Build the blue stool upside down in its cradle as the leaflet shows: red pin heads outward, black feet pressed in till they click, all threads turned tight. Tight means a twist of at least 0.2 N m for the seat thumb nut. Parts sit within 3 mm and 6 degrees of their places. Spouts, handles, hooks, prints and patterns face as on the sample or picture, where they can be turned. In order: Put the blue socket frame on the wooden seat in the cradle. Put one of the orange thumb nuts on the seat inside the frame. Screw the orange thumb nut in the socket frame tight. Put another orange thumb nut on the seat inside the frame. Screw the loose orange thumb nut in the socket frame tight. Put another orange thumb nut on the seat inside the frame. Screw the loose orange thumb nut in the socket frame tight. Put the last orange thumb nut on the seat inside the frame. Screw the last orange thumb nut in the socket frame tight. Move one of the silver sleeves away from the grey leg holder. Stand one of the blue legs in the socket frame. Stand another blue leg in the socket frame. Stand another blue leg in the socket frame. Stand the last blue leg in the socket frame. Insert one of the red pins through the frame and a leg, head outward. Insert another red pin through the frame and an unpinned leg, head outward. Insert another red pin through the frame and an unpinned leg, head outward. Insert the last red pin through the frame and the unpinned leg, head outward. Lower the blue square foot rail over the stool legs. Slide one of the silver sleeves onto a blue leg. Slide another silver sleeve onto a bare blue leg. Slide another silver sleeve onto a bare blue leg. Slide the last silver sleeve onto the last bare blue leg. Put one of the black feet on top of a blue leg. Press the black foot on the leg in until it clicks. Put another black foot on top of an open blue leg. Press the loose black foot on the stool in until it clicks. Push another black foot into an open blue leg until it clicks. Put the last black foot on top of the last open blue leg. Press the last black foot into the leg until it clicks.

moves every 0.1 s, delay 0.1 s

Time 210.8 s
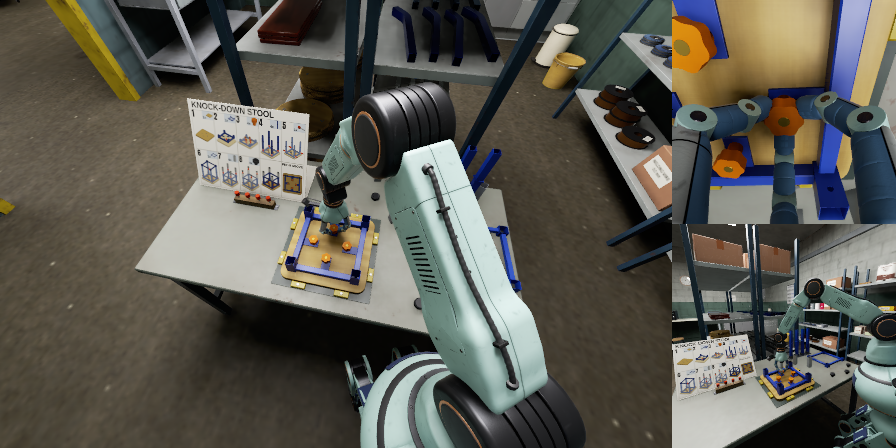C557 R497682367500600500583500556020t500482645i516509645m485509645e519551319

R500497500500553500500
R500497500500552500500t500527483i467482474m532479473
R500498500500552500500t500522488i472486481m525481480
R500498500500553500500t500525485i468485476m527479476
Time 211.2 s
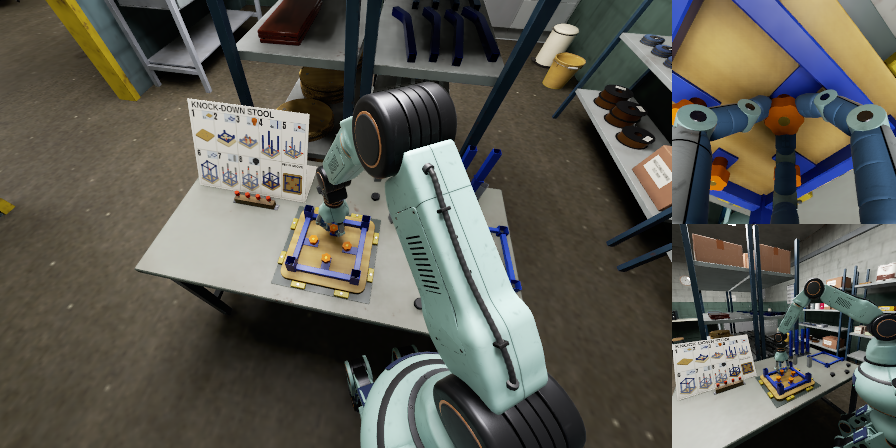C557 R497682367500600500598500482021t500481645i518507645m487511645e519551319

R500497501500554500500t500528483i463484472m529476473
R500498501500549500500t500529481i460485469m528473471
R501497502500531500500i458488469m526472472
R502497502500513500500i456491469m523470473
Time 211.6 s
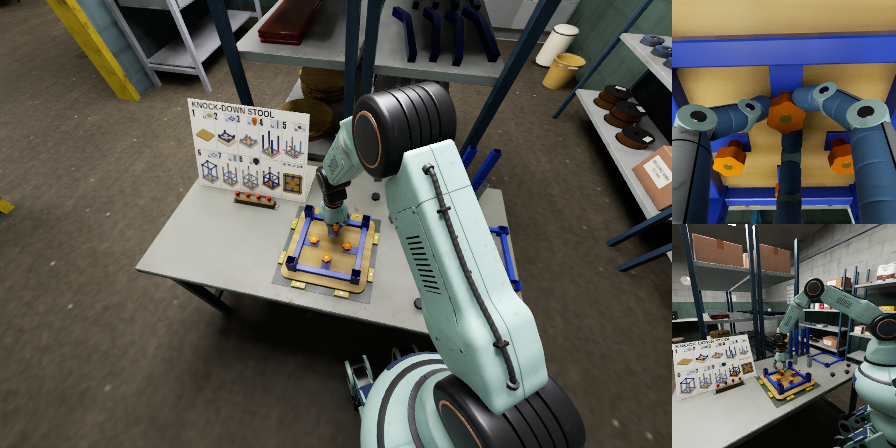C557 R497682367500600500562500422022t500482645i523502645m493514644e519551319

Ri455493470m521469474
R501500500500499500500t501528482m520468474
Rt501528482i455494470m520467474
hold
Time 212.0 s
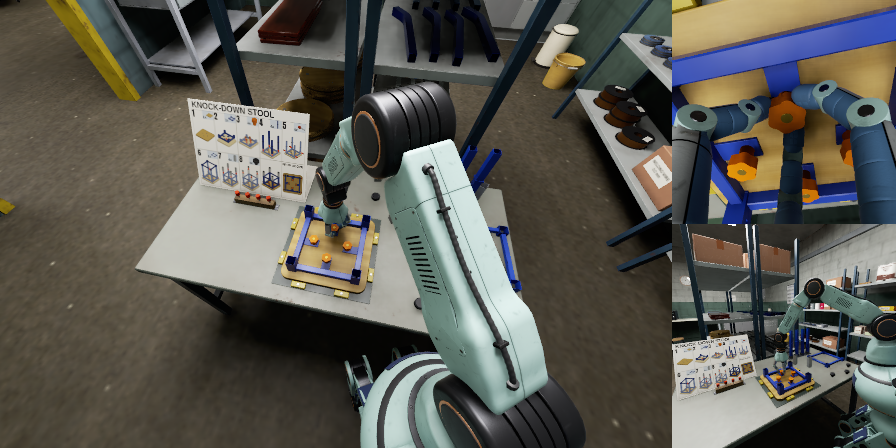C557 R497682367500600501560501420022t500482645i523503645m493514644e519551319

Rt501528482i454495469m519466473
Rt501528482m519465473
R500500500500500500500t502528482i453496469m519464473
Rt502528482i453497468m518464472
Rt502528482i452497468m518463472
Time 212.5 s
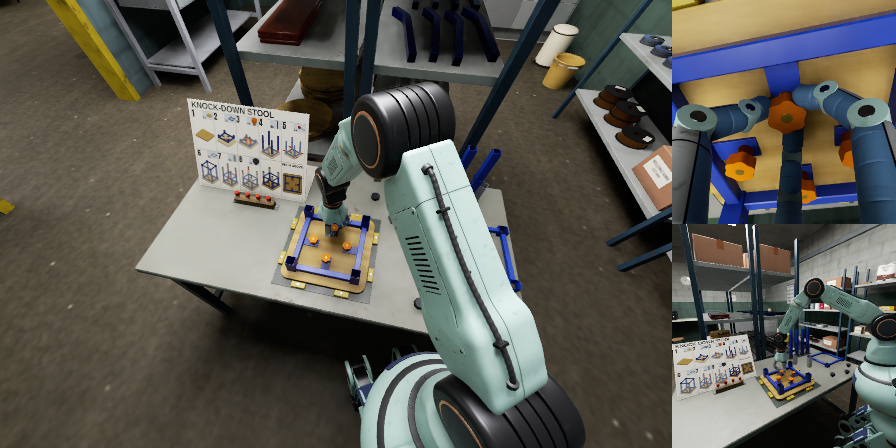C557 R496682367500600501561501421021t500482645i522503645m492513644e518551319

Rt502528482i452497468m518462472
R500500500500500500500t502528482i452498468
Rt502528482i452498467m517461471
Rt503528482i451499467m517460471
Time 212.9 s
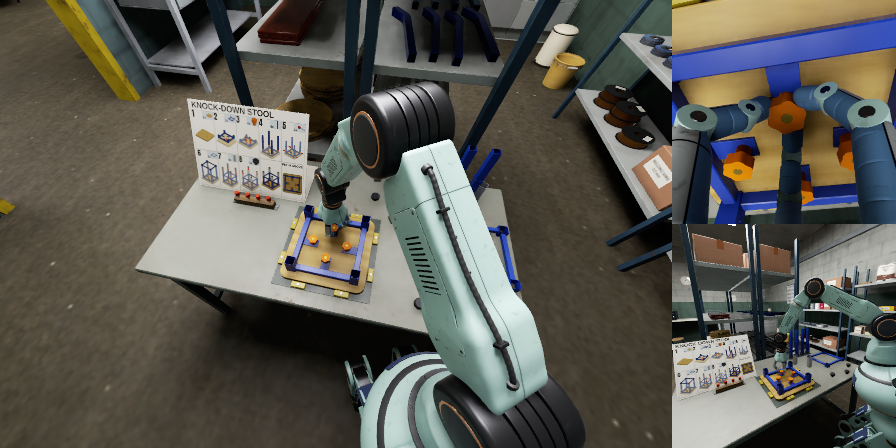C557 R496682367500600501563501422021t500482645i522504645m492513644e518551319

Rt503528482
Rt502523486i455495470m520467474
R500500500499503500500t501509496i480498492m510487492
R501499501499504501500t500499500i501500500m499500500
Rt500497500i502502500m497501500
Rt500495500i503503500m495501500
